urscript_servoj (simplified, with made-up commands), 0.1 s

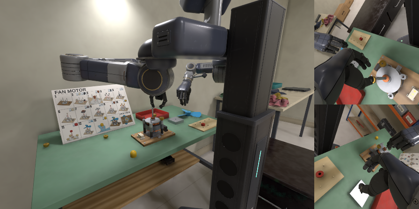R joints 73 95 -91 112 130 -76 -76, 319 -194 151, 0 0 -100, -34 94 0, 40, tips 15 19 124, 24 74 125, 6 74 125, -10 41 66, -21 39 59. L joints 37 98 -85 112 118 -67 -46, 322 31 170, 10 7 -99, 43 89 11, 27, tips 15 -26 124, 24 -68 125, 6 -68 125, -10 -40 66, -22 -39 59. Torso joints 526. Base. Camera -312 503 388, 78 -58 -26, -60 -80 -2
right: servoj([1.2659, 1.6665, -1.5851, 1.9584, 2.2756, -1.3255, -1.3225])
right: rq_move(149)
right: set_thumb([0.015, 0.019, 0.124])
right: set_index([0.024, 0.074, 0.125])
right: set_middle([0.006, 0.074, 0.125])
right: set_ring([-0.010, 0.041, 0.066])
right: set_little([-0.021, 0.039, 0.059])
left: servoj([0.6516, 1.7072, -1.4898, 1.9561, 2.0578, -1.1617, -0.7995])
left: rq_move(184)
left: set_thumb([0.015, -0.026, 0.124])
left: set_index([0.024, -0.068, 0.125])
left: set_middle([0.006, -0.068, 0.125])
left: set_ring([-0.010, -0.040, 0.066])
left: set_little([-0.022, -0.039, 0.059])
set_torso([0.526])
set_base([0.000, 0.000, 0.0000])

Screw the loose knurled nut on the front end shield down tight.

right: rq_move(150)
right: set_ring([-0.010, 0.041, 0.065])
right: set_little([-0.021, 0.039, 0.060])
left: servoj([0.6853, 1.7429, -1.5067, 1.9940, 2.0122, -1.0797, -0.6329])
left: set_thumb([0.016, -0.026, 0.124])
left: set_index([0.023, -0.068, 0.126])
left: set_little([-0.021, -0.039, 0.059])
set_base([0.000, 0.000, 0.0001])
